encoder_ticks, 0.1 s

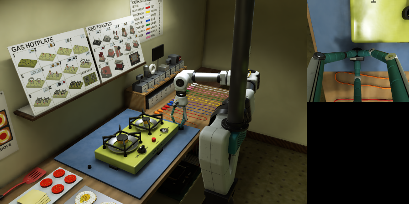R joints 79 87 -82 99 -92 85 -138, 424 -484 37, 0 0 -100, 87 -50 0, 9, tips 0 -10 198, 6 2 199, -15 7 200. Torso joints 342. Base. Camera -216 832 914, 48 -76 -44, -85 -53 -1
2947,3042,1120,3178,1004,3015,478,9,0,-10,198,6,2,199,-15,7,200,342,0,0,2048

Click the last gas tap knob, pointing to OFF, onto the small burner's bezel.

2947,3042,1120,3178,1005,3014,477,0,0,-7,198,0,1,197,-6,3,197,342,0,0,2048
